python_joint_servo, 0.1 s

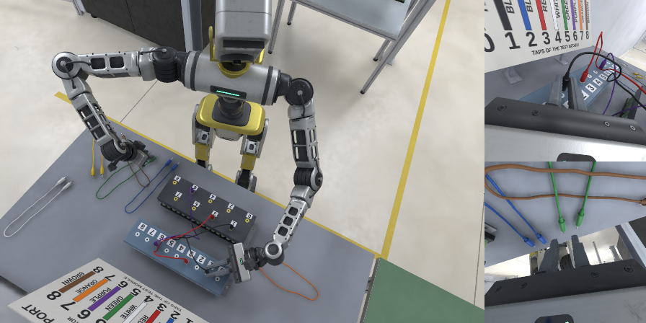R joints 93 75 -123 119 -75 75 64, 240 -284 59, -44 23 -87, -46 -89 0, 23. L joints 47 24 -41 62 114 -47 105, 627 61 151, 41 -88 -22, -91 -42 0, 12. Torso joints 473. Base. Camera 717 92 1102, -46 0 -89, -19 98 9
right.servo_j([1.625, 1.317, -2.139, 2.078, -1.307, 1.309, 1.112])
right.gripper.move(0.023)
left.servo_j([0.828, 0.413, -0.714, 1.075, 1.990, -0.828, 1.831])
left.gripper.move(0.012)
torso.move(0.473)
base.move(0.000, 0.000, 0.000)

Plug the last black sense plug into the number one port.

left.servo_j([0.818, 0.401, -0.698, 1.057, 2.007, -0.836, 1.806])
left.gripper.move(0.000)
